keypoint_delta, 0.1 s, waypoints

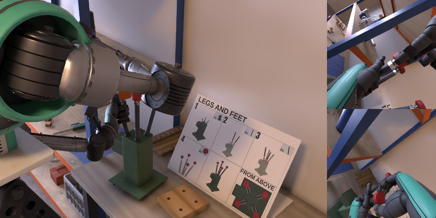R -146 504 1069, 20 98 0, 43 -9 90, 26, tips 13 26 125, 24 68 125, 6 66 125, -10 42 57, -22 41 52. L -82 577 1095, 82 -21 53, 52 -10 -85, 0, tips 63 -98 78, 23 -43 56, 5 -45 53, -13 -44 53, -28 -41 61. Base. Camera 897, 1 48 88, 100 -1 0

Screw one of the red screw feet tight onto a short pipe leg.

R497501500490501504514496498t501499500i500502500m500502500r500500500l501500500 L500499496501505503501506503t501502503i500498501m500498499r500498499l500500499 B500499500
